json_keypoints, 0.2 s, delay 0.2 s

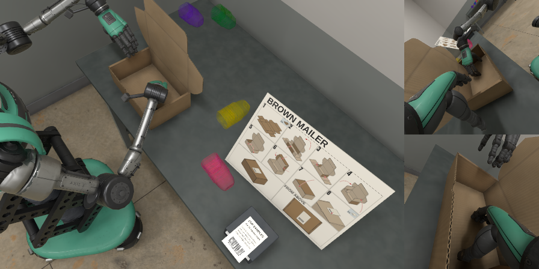R 504 -57 836, 1 1 -100, 47 88 1, 85, tips 17 -6 124, 21 96 125, 5 93 124, -13 97 122, -28 97 106. L 509 159 954, 14 -11 -98, -5 99 -11, 96, tips 15 12 123, 21 -105 124, 4 -106 125, -13 -107 122, -28 -104 102. Base. Camera 212 -692 1794, 32 37 -87, 78 -62 2
{"right": {"points": [502.2, -58.4, 955.6, 479.2, -104.0, 835.0, 528.3, -10.9, 836.4], "thumb": [16.6, -5.8, 123.8], "index": [20.6, 95.8, 125.4], "middle": [5.0, 93.3, 124.1], "ring": [-12.5, 97.1, 121.7], "little": [-27.6, 96.7, 106.3]}, "left": {"points": [492.4, 172.1, 1072.1, 506.1, 216.9, 947.3, 512.2, 101.8, 960.6], "thumb": [14.8, 12.2, 122.7], "index": [21.2, -105.1, 124.4], "middle": [3.7, -106.5, 125.4], "ring": [-12.5, -106.6, 121.7], "little": [-27.9, -104.1, 102.3]}, "base": [0.0, 0.0, 0.000]}

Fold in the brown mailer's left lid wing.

{"right": {"points": [503.6, -60.3, 942.5, 479.9, -105.4, 822.4, 528.0, -14.5, 822.7], "thumb": [15.0, -1.8, 124.8], "index": [20.6, 96.0, 125.4], "middle": [3.5, 96.5, 125.4], "ring": [-12.4, 96.9, 121.6], "little": [-27.9, 98.0, 105.4]}, "left": {"points": [493.3, 252.3, 1080.5, 497.0, 269.3, 948.3, 523.3, 162.9, 986.3], "thumb": [15.8, 12.3, 122.7], "index": [21.1, -105.8, 124.3], "middle": [3.8, -106.7, 125.3], "ring": [-12.6, -107.0, 121.6], "little": [-27.8, -104.4, 102.2]}, "base": [-0.1, 0.0, 0.000]}
